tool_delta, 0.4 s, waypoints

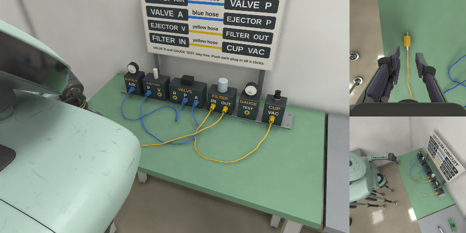R -348 622 703, -13 93 35, 43 -26 86, 28. Base. Camera 699, -4 65 76, 100 6 0

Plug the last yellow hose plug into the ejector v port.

R504505558530475501500 B500500500
